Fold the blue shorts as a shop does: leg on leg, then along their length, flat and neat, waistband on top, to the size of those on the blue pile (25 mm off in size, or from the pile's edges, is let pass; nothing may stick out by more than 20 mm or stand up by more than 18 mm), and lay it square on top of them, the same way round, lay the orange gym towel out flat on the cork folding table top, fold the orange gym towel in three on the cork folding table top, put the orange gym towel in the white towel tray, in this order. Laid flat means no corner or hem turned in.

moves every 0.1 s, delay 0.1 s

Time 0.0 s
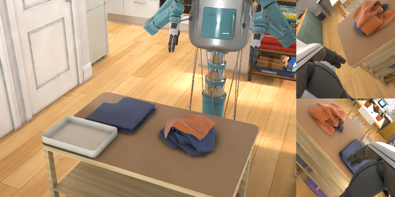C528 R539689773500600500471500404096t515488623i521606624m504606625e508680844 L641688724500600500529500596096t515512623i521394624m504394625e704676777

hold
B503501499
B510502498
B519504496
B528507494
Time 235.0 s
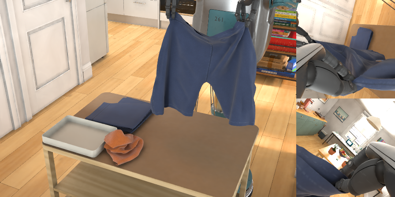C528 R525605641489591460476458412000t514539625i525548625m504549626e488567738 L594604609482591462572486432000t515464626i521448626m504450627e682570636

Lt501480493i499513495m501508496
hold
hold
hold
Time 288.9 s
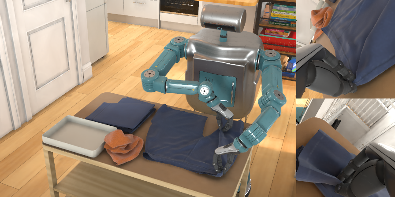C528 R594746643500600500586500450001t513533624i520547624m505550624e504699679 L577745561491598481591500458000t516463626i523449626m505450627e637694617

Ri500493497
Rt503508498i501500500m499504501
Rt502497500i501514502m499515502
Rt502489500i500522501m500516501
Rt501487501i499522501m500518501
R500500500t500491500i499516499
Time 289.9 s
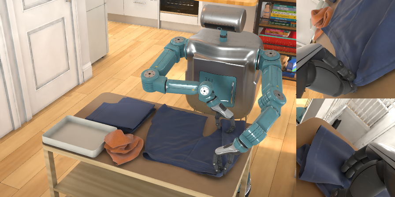C528 R594746643500600500586500450037t515521624i521575625m504573626e504699679 L577745561491598481591500458000t516463626i523449626m505450627e637694617

hold
Ri500499500
hold
Ri500498500
Rt500503499i500500501m500498499
Rt500508499i500497500m500497499
Rt501512498i500495499m500496499
Rt500509499i500495499
Rt499493501i500501501m500502501
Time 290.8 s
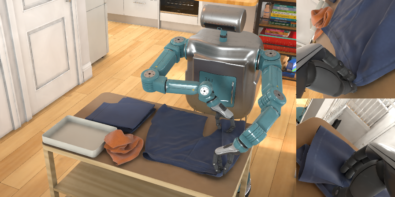C528 R594746643500600500586500450025t516530623i521571625m504569624e504699679 L577745561491598481591500458000t516463626i523449626m505450627e637694617

Ri500502501
hold
hold
Rm500501500
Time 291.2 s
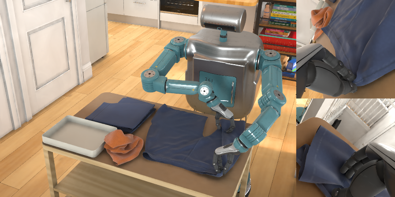C528 R594746643500600500586500450034t515523624i521572625m504571625e504699679 L577745561491598481591500458000t516463626i523449626m505450627e637694617

hold
R500500500t501498500
R500497500
R500493500
R500488500
R501484500t500501500
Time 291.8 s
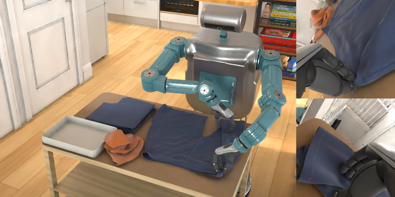C528 R594744643500600500586500450036t515521624i521572625m504572625e504697679 L577745561491598481591500458000t516463626i523449626m505450627e637694617

R503480499
R505478498
R511480495
R516485492
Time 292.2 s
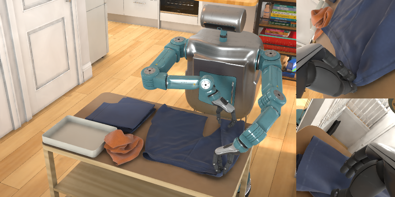C528 R595737643500600500586500450036t516521624i521572625m504572625e505694677 L577745561491598481591500458000t516463626i523449626m505450627e637694617

R521491491
R523496490
R523501490
R522503490
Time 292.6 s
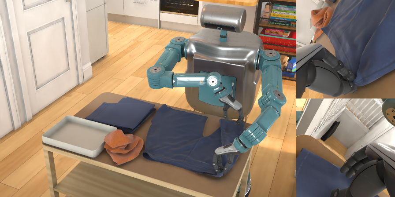C528 R603732639500600500586500450035t516521624i521572625m504572625e513691672 L577745561491598481591500458000t516463626i523449626m505450627e637694617

R519506492
R516507493
R511506495
R507504497
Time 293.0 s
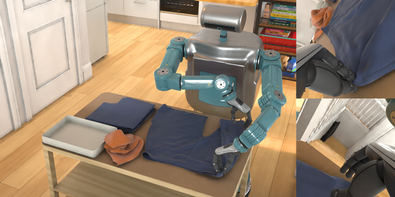C528 R611735635500600501586500450035t516521624i521572625m504572625e522692669 L577745561491598481591500458000t516463626i523449626m505450627e637694617

R503502498
R502501500
hold
R500500500
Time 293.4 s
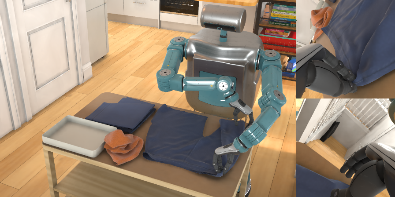C528 R613736634500600500586500450035t516521624i521572625m504572625e524693669 L577745561491598481591500458000t516463626i523449626m505450627e637694617

hold
R501502499
R502503499
R503505499
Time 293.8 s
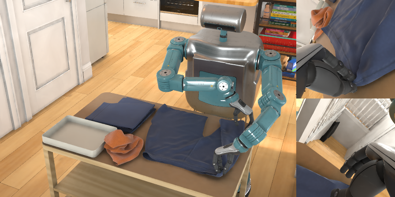C528 R614736634500600500586500450035t516521624i521572625m504572625e524693669 L577745561491598481591500458000t516463626i523449626m505450627e637694617

R504507498
R505510497e506501499
R506512497
R505512498
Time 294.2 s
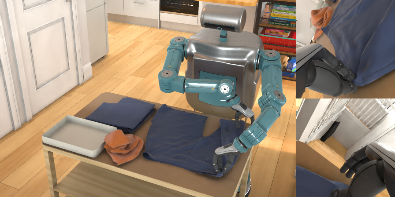C528 R615739633500600500586500450035t516521624i521572625m504572625e526694669 L577745561491598481591500458000t516463626i523449626m505450627e637694617

R503513499
R502513499
R501513499
R500512500
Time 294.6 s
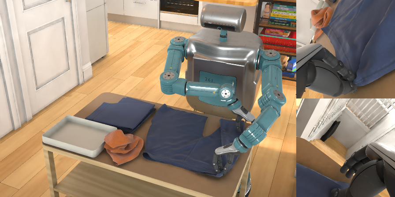C528 R617745633500600500586500450035t516521624i521572625m504572625e527697669 L577745561491598481591500458000t516463626i523449626m505450627e637694617

R500510500
R500508500
R500505500
R500503500
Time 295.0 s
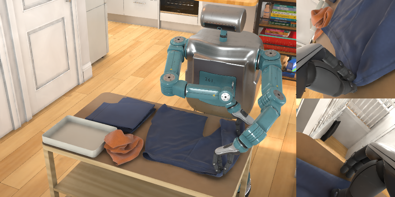C528 R617748633500600500586500450036t515521624i521572625m504572625e528699670 L577745561491598481591500458000t516463626i523449626m505450627e637694617

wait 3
Rt500504500i500495500m500495500
hold
Rt500504500i500495500m500495500
Rt500505500i500495500m500495500
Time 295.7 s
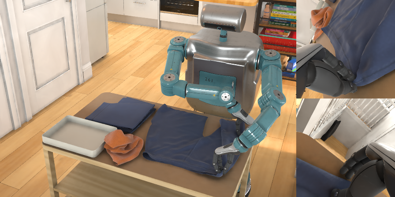C528 R617748633500600500586500450031t515522624i521568625m504568625e528699670 L577745561491598481591500458000t516463626i523449626m505450627e637694617

Ri500495500m500495500
Rt500505500i500495500m500495500
Rt500505500i500495500m500495500
Rt500506500i500495500m500495500
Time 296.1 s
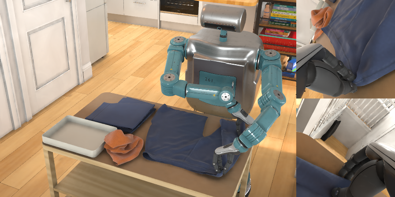C528 R617748633500600500586500450023t515524624i521562626m504563625e528699670 L577745561491598481591500458000t516463626i523449626m505450627e637694617

Rt500506500i500494500m500495500
Rt500507500i500494500m500494500
Rt501507500i500494500m500494500
Rt501502499i500494499m500494499
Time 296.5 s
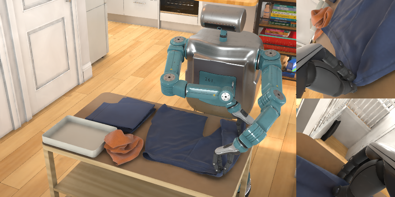C528 R617748633500600500586500450013t515528625i521556626m504556626e528699669 L577745561491598481591500458000t516463626i523449626m505450627e637694617

Ri500493498m500494499
Ri500494499m500494500
hold
Rt501504500i500501500m500500499
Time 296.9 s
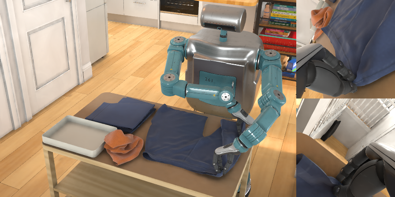C528 R617748633500600500586500450006t515528624i521549625m504549625e528699670 L577745561491598481591500458000t516463626i523449626m505450627e637694617

Rt501510499i499497499m500499499
Rt501515497i499494498m500497498
Rt502516496i499492497m500495498
Rt502514496i499492497m501495498
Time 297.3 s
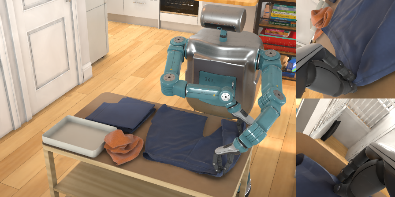C528 R617748633500600500586500450001t515533624i521548625m504548625e528699670 L577745561491598481591500458000t516463626i523449626m505450627e637694617

Rm501495498
Ri500492497m501495498
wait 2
Rt502515496m500494497
Ri498493497
hold
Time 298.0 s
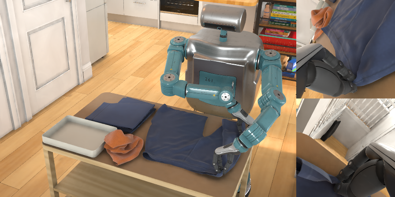C528 R617748633500600500586500450000t515533624i522546624m504548626e528699670 L577745561491598481591500458000t516463626i523449626m505450627e637694617

hold
Ri499492496
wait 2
Ri498492497
hold
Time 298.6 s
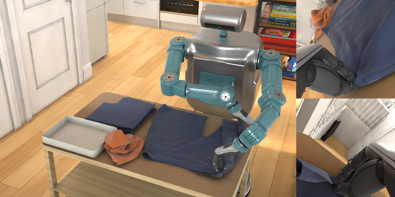C528 R617748633500600500586500450000t515533624i522547624m504548626e528699670 L577745561491598481591500458000t516463626i523449626m505450627e637694617

hold
hold
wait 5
R499499499 L500499500
R499494499 L500497500
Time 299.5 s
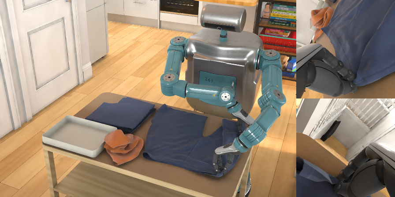C528 R617748633500600500586500450000t514533624i521546624m504547626e528699670 L577745561491598481591500458000t516463626i523449626m505450627e637694617

R499487499 L499495501
R500480500 L498493502
R500474500 L497491503499500500500
R499470500 L496489503
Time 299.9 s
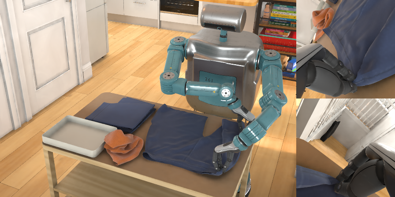C528 R617742633500600500586500450000t514533624i521547624m504547625e527697669 L576742561491598481591500458000t516463626i523449626m505450627e638694617

R498469500e497476495 L494488504
R498468500e497467495 L494487504499500501500
R498468499e497466497 L494486504
R498468499e499465498 L493485504499499501500
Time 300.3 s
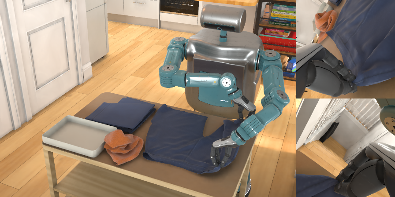C528 R616728632500600500586500450000t514533624i521547624m504547625e526687667 L574737563491597479591500458000t516463626i523449626m505450627e640694616

R497469498e497467500 L491484505499498501500
R496469497e498467501 L491484505499498501500
R495468497e498468503 L490482505499498501500
R495468498e497468505 L489482506
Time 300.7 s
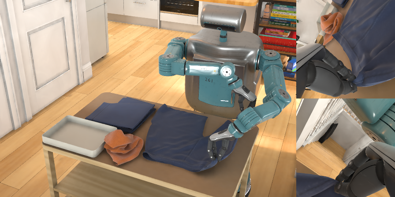C528 R615715631500600500586500450000t514533624i521547624m504547625e525672667 L570730565490597478592500460000t515463626i523449626m505450627e642692616

R494469497e498469506 L487481507499499501500
R493470497e498470507 L487482507499498501500
R491469498e497475507 L485481507499498502500
R490470499e495478508 L483481509499498502500
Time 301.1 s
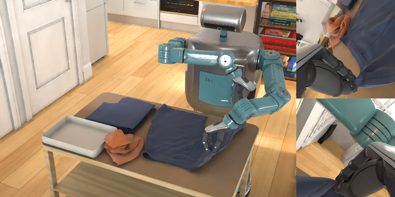C528 R612702630500600500586500450000t514533624i521547624m504546625e524659669 L565722568489597476593501462000t515463626i523449626m505450627e641690615

R487472502 L480482510499497502500
R483474506 L479484512498497502500
R479479509 L480487512498497502500
R477482511 L481488511499497502500e495494500
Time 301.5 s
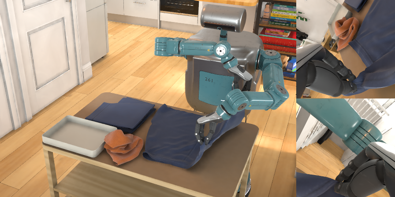C528 R604689632500600500586500450000t514533624i521547624m504546625e518651674 L556714573487596473594503466000t515463626i523449626m505450627e638687615

R475485513 L482490510499498501500
R474487514 L483492510499498501500
R474490515 L484494510499498502500
R474491516e475496517 L485494509499498502500
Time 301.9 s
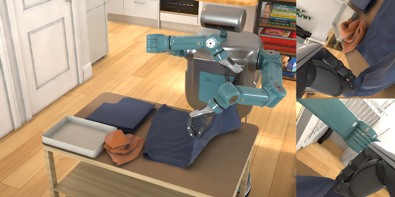C528 R595684638500600500586499450000t514533624i521547624m504546625e511650678 L549711577487595472595504469000t515463626i523449626m505450627e635685616

R473493516 L485495509499498501500
R474495515 L485496509499498501500
R477497514 L487497508499498501500
R481498512 L490498506499499501500
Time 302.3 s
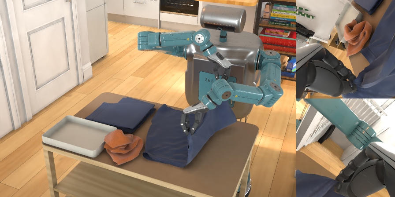C528 R584682644500600500586499450000t514534624i521547624m504546625e500649685 L543709580486594470596505472000t515463626i523449626m505450627e632685616

R486499509 L493498505
R490499506 L495499503
R495499503 L497499502
L499500501500499500500
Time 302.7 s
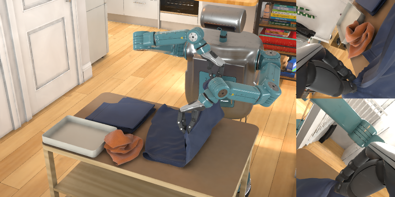C528 R578681648500600500586500450000t514534624i521547624m504546625e494651689 L540709582486594469596506473000t515463626i523449626m505450627e630685617

R500500500 L500500500
hold
hold
hold
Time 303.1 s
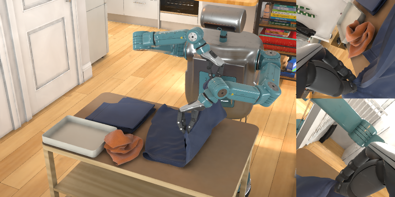C528 R578681648500600500586500450000t514534624i521547624m504546625e494651690 L540709582486594469596506473000t515463626i523449626m505450627e630685617

hold
hold
hold
hold
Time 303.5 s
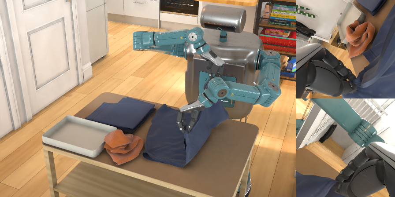C528 R578681648500600500586500450000t514534624i521547624m504546625e494651690 L540709582486594469596506473000t515463626i523449626m505450627e630685617

hold
hold
hold
hold
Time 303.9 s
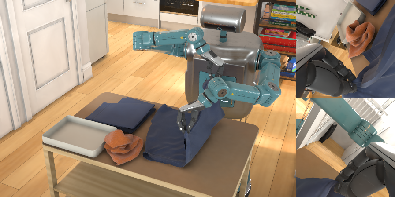C528 R578681648500600500586500450000t514534624i521547624m504546625e494651690 L540709582486594469596506473000t515463626i523449626m505450627e630685617

hold
hold
hold
hold
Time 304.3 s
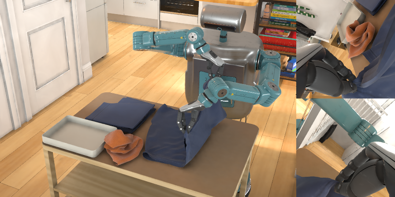C528 R578681648500600500586500450000t514534624i521547624m504546625e494651690 L540709582486594469596506473000t515463626i523449626m505450627e630685617

hold
hold
hold
hold
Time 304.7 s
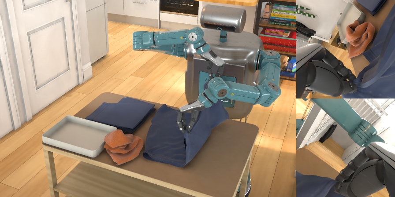C528 R578681648500600500586500450000t514534624i521547624m504546625e494651690 L540709582486594469596506473000t515463626i523449626m505450627e630685617

hold
hold
hold
hold
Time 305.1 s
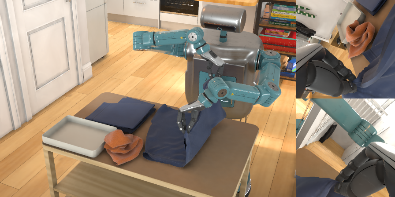C528 R578681648500600500586500450000t514534624i521547624m504546625e494651690 L540709582486594469596506473000t515463626i523449626m505450627e630685617

hold
hold
hold
hold
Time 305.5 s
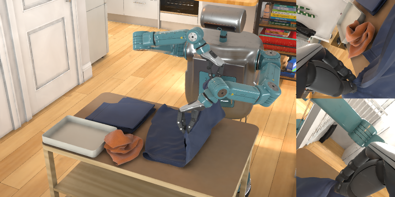C528 R578681648500600500586500450000t514534624i521547624m504546625e494651690 L540709582486594469596506473000t515463626i523449626m505450627e630685617

hold
hold
hold
hold
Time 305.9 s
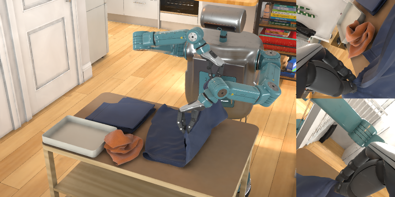C528 R578681648500600500586500450000t514534624i521547624m504546625e494651690 L540709582486594469596506473000t515463626i523449626m505450627e630685617

hold
hold
R496500502 L497500501499500501500
R492500505 L495501503
R488501508499500499500 L492502505
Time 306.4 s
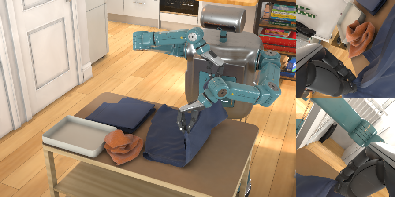C528 R578681648500600500586500450000t514534624i521547624m504546625e494651690 L539709582486594469596506473000t515463626i523449626m505450627e630685617

R484502509e485503515 L490502506500499500500
R479504512499500499500 L487503508499498501500
R477505514499500498500 L485504509
R475506515 L484505510499499501500
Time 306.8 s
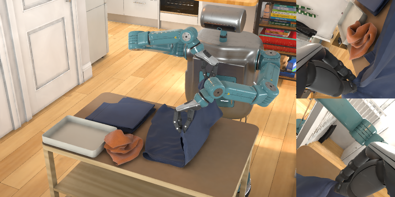C528 R571682652501600499586498450000t514534624i521547624m504546625e487653696 L535709585485594468596507475000t515463626i523449626m505450627e628685618

R475506514499500498500 L484505509
R476507514499500498500 L485506509499499501500
R476509515499499498500 L485506509499498501500
R476510514500499498500 L485507509499498501500
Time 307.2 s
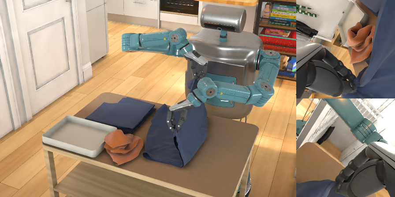C528 R561685658505600497586494450000t514534624i521547624m504546625e478659706 L529712589485593466597507476000t515463626i523449626m505450627e623686620

R476511514500500498500e485513531 L486507508499498501500e493501504
R476511514499500498500 L487507508499499502500e493501503
R476512514499500498500 L487507508499499502500
R477513513499500498500 L487509508
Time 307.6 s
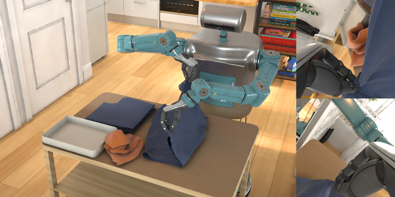C528 R550690664508600495586491450000t514534624i521547624m504546625e472666720 L522715592484592465597509478000t515463626i523449626m505450627e620687621

R478514512499500498500 L487509507499498501500
R479515512499500498500 L489509506499498501500
R480517513499500498500 L489509507
R480519512499500498500 L489510506499499501500
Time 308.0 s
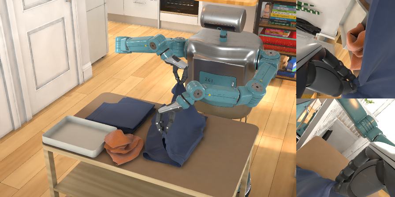C528 R540697670512599493586486450000t514533624i521547624m504546625e468673737 L517719596483592463598510480000t515463626i523449626m505450627e615689624

R480520511499500498500 L490511506499498501500
R481521510499500498500 L491511505
R482521510499500498500 L491510505499499501500e496501504
R484522509499500498500 L492511505499499502500e497499502
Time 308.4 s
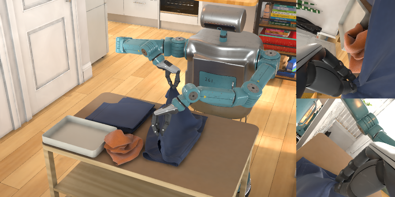C528 R533704674515599491585483451000t514533624i521547624m504546625e468677747 L513723598483591462598511482000t515463626i523449626m505450627e613691626

R484523509499500498500 L492511505e497500502
R485524509499500498500 L493511504500499501500e496501503
R485524508499500498500 L493511504499499501500e496501503
R488520507499500498500 L494510503499499501500e497500502
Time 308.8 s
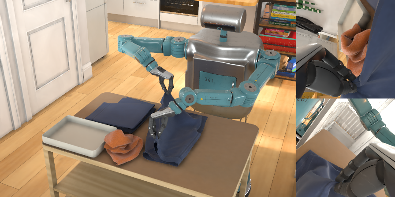C528 R525715678519598489585478451000t514533624i521547624m504546625e471678760 L509728600482590461598513484000t515463626i523449626m505450627e611691627

R490517506499500499500 L496509503e497500502
R493514504 L497506501e498498501
R495510503500500500500 L498504501e499497501
R497505501 L499503500500499500500
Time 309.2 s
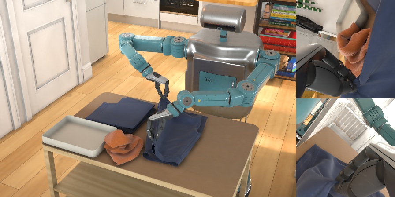C528 R522722680520597488584476452000t514533624i521547624m504546625e472678764 L507731601482590460598513484000t515463626i523449626m505450627e610690628

R499501500 L500501500
hold
hold
hold
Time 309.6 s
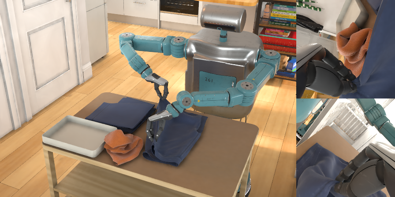C528 R521723681520597488584476451000t514533624i521547624m504546625e472679764 L507732601482590460598513485000t515463626i523449626m505450627e609690628

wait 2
R500502499500500499500 L500501500
R500503497501500499500 L499502500e500497500
R500505495502500499500 L498504500e498496501
R499506494502500499500 L497504501e497497501
